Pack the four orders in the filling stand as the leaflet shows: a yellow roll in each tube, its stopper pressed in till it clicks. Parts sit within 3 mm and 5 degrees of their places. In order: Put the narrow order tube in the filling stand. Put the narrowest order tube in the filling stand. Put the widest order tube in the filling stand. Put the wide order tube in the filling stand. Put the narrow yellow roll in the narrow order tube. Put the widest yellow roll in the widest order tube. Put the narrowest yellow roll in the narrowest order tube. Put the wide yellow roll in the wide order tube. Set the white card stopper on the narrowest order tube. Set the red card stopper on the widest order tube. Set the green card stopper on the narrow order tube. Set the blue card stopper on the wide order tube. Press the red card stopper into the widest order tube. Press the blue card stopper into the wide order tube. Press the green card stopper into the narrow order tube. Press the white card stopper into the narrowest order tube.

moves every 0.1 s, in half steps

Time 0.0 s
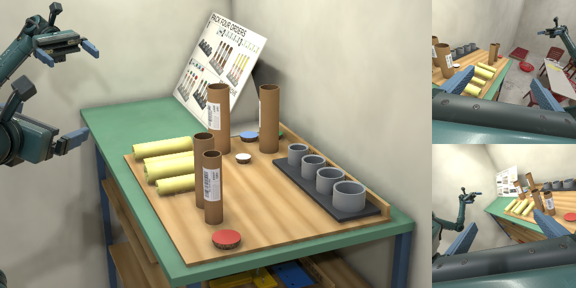C523 R433592487525518595591528471110e356620445 L412604629559518421420500440110e324640651

hold
B502498499
B507494497
B515488495
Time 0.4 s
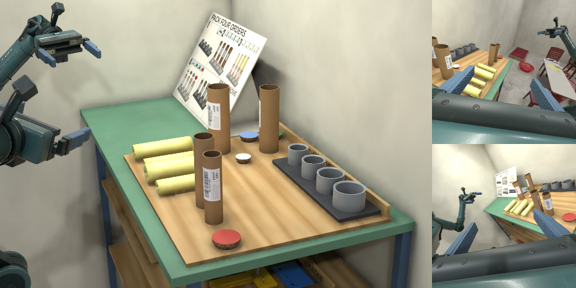C523 R434591486525518595591528470110e357620444 L413604628558518421420500441110e326640650

B523482492
B529477489
B534473487
B538469486
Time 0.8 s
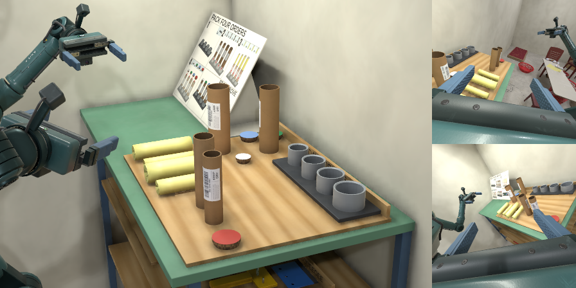C523 R448591475529518594590528467110e368620438 L433604619556518419417500444110e344640645

B541466485
B542465485
B543464484
B542465484
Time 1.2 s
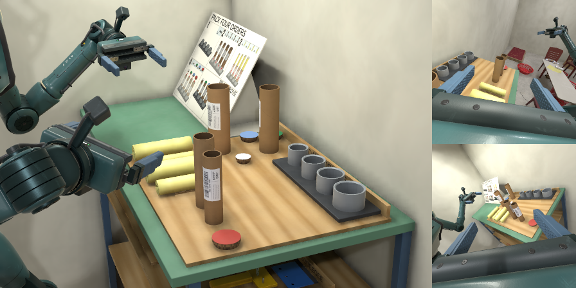C523 R467592460533518593588528463110e385620426 L459604604551518416415500448110e370640634

B540467485
B537470486
B532474488
B526479491
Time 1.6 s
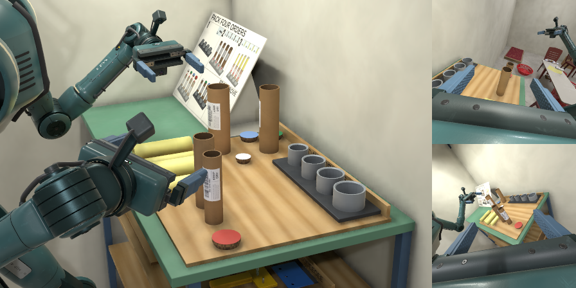C523 R482592447537518591587528459110e399620416 L479604591548518414413500451110e393640624

B519484493
B512490495
B505496498
hold
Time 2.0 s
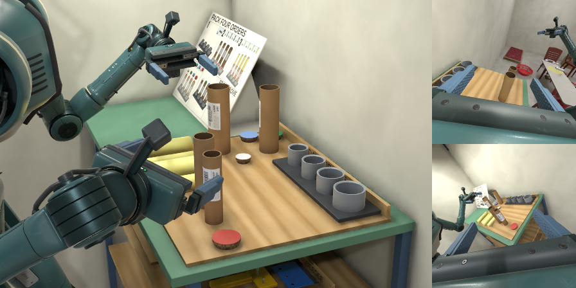C523 R486592443538518591586528458110e404620412 L485604587547518414412500452110e401640620

hold
hold
hold
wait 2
E507501
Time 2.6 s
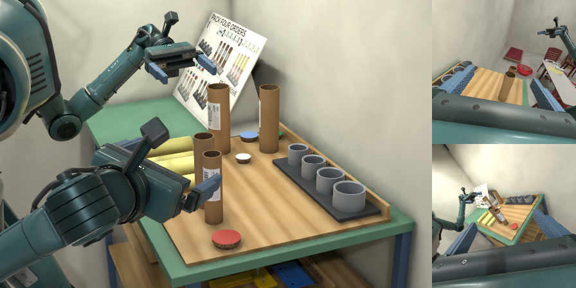C523 R486591443538518591586528458110e404620412 L485604587547518414412500452110e401640620

E529504
E559509
E582513
E587513
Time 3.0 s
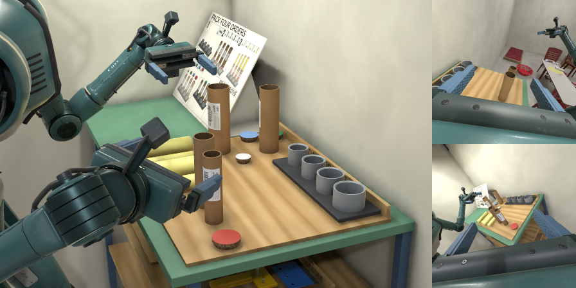C523 R486592443538518591586528458110e404620412 L485604587547518414412500452110e401640620

E568510
hold
hold
hold
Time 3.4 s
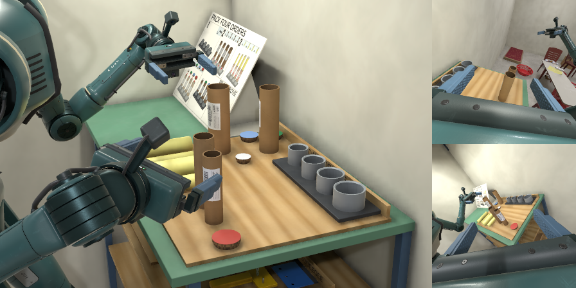C523 R486592443538518591586528458110e404620412 L485604587547518414412500452110e401640620

hold
hold
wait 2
R500496500 L500496500
R500482500e500482500 L500482500e500484500
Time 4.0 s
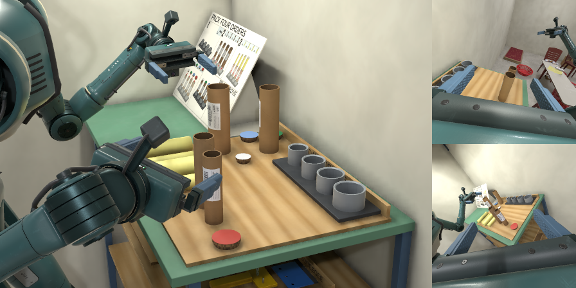C523 R486591443538518591586528458110e404620412 L485604587547518414412500452110e401640620

R500466500e500466500 L500466500e500466500
R500454500e501456498 L500454500e502456501
R500448500e503454497 L500450500e505456504
R500454500e503458499 L500454500e501458503
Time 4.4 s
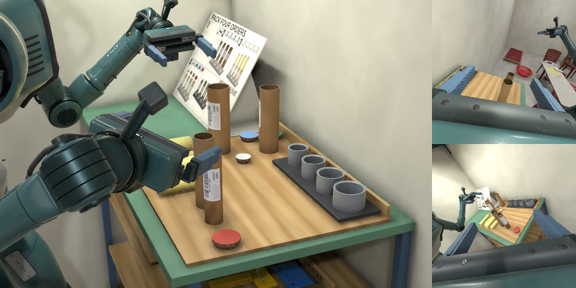C523 R486580443538518591586528458110e404611411 L485593587547518414412500452110e402631621

R500462500e500460500 L500462500e498460499
R500464500e497462501 L500464500e496462498
R500472500e496464505 L500472500e493464495
hold
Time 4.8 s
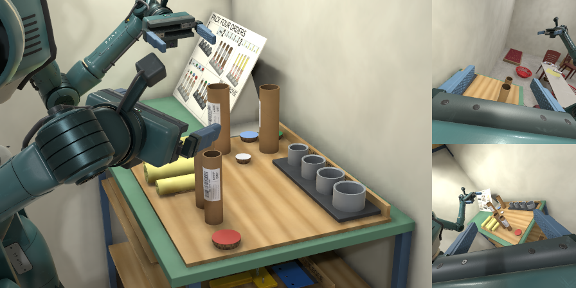C523 R486573443538518591586528458110e404603412 L485586587547518414412500452110e401623621

hold
hold
hold
hold
hold
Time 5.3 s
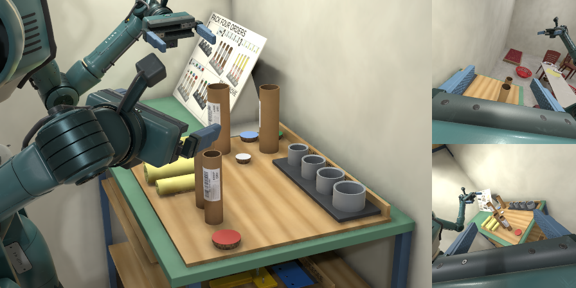C523 R486574443538518591586528458110e404603412 L485587587547518414412500452110e401622620

L502494496499500497500
L503484488499502493500e505496504
L503468477496506488500e510494508
L503454467492508482500e515490511
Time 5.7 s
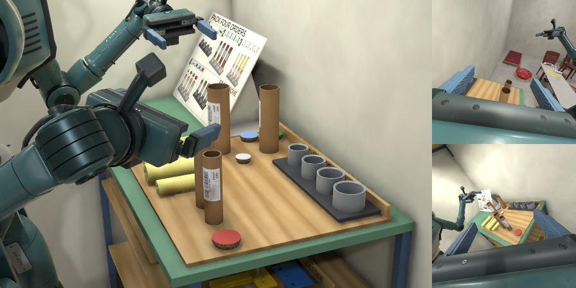C523 R486574443538518591586528458110e404602412 L485583584546514412411504454110e402622621

L505440457490510476500e519488512
L501428446487512473500e524484516
L493416439484512470500e525482519
L488410434481512468500e526480520
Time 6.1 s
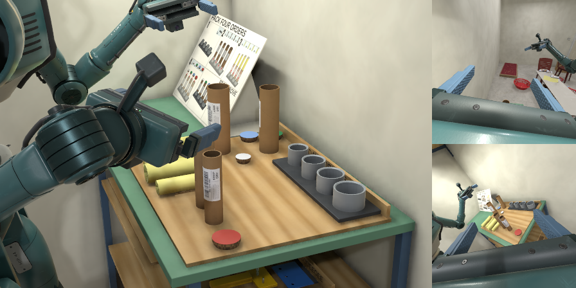C523 R486574443538518591586528458110e404602412 L485567573540497408410518460110e407618625

L483406432478514469500e529476523
L476406432475514472500e531472524
L471410434472512478500e530468526
L469416439470510483500e528466527
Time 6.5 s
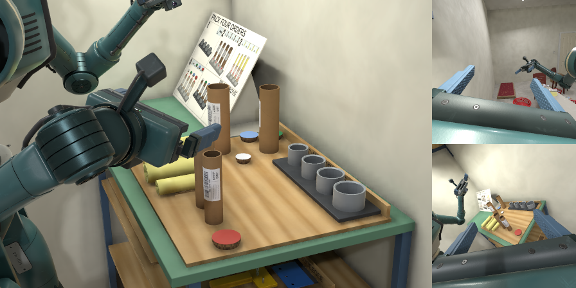C523 R486574443538518591586528458110e404603412 L481547558528473408411530464110e414612630

L473426445470508490500e528462527
L481440451471504497500e528460527
L491454455474498504500e525456528
L501474461479494513500e523454527
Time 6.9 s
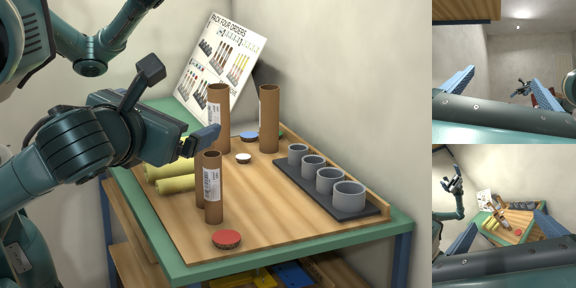C523 R486574443538518591586528458110e404602412 L477533546525454415411524461110e421602636

L512494466485488520500e519454527
L522514472492482525500
L532534481499478528500
L538552488506474533500e508452527
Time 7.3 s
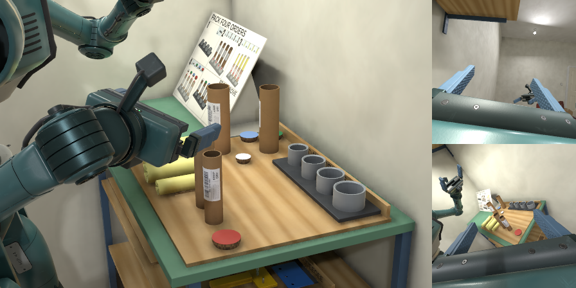C523 R486574443538518591586528458110e404602412 L482536540543454422414506449110e424593642

L538568496512470533500e507452525
L537584505518470534500e503456523
L532590516523470533500e500458522
L525592523526470532500e499460519
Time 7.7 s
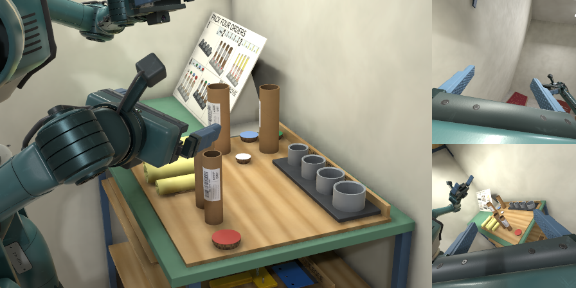C523 R486574443538518591586528458110e404602412 L489553541569478431428493431110e425584647

L518590529527472529500e498466516
L515586532526476526500e498468514
L508576534525478523500e497474512
L502562531522482520500e498478510
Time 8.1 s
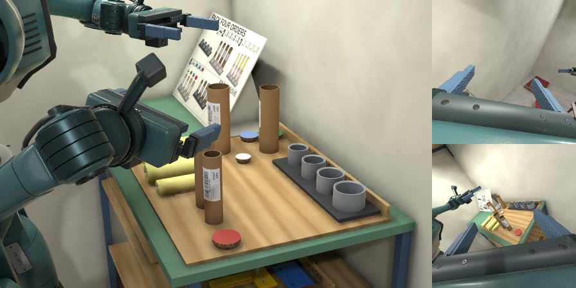C523 R486574443538518591586528458110e404602412 L492572548583505444444496417110e424578650

L500552526517486516500e499480508
L499536519512490512500
L499520513508494506500
L500510506
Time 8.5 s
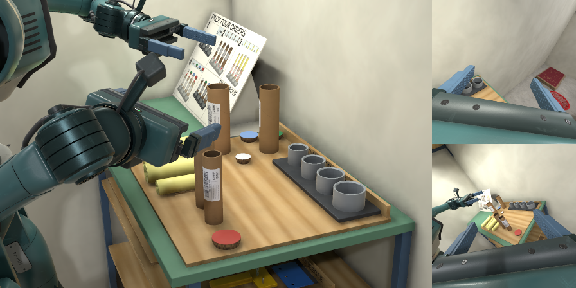C523 R486574443538518591586528458110e404602412 L492580552586518452451500413110e424575651

hold
hold
R517518516496502498500 L492528503502500505460
R538538533490506498500 L482560508506500511500
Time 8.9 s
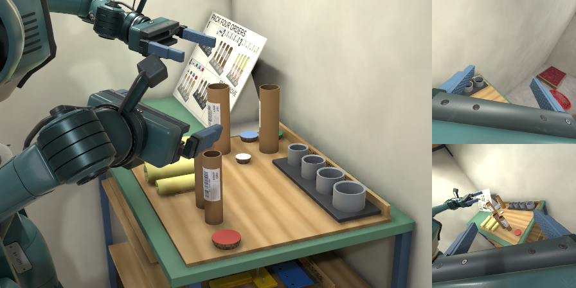C523 R486574443538518591586528458110e404603412 L491581553586518452451500413110e423575651

R557554550478512500500 L474592515513500525500
R569568557465518501500 L468612519522500542500
R574578561458522502500 L468612519526500548500
R577578560455522503500 L470602516525500545500
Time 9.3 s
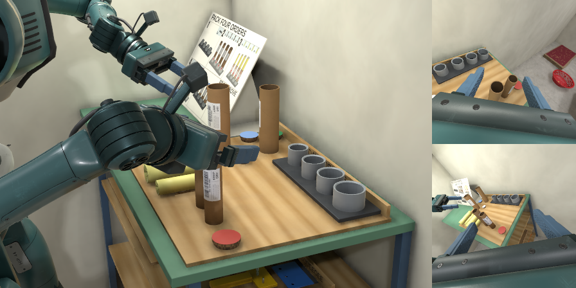C523 R501590457548539579580517443110e407600410 L484605557577548457451500413071e421575652

R571572558456520506500 L476576512520502534500
R562562550462518508500 L485548509514502523500
R547546537471514507500 L491526505
R529528523479508504500 L497508501502500505500
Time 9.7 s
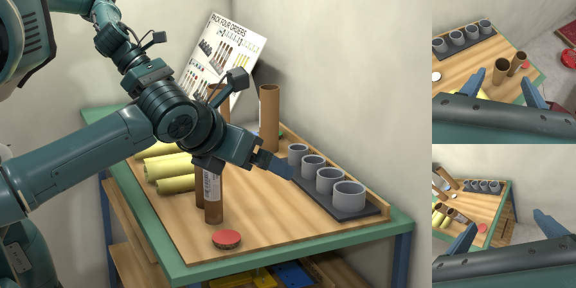C523 R515604467554561558572503431110e420587404 L481617559566565462451500413070e424574651

R513514510
R504504502497502501500 L501498498
hold
hold
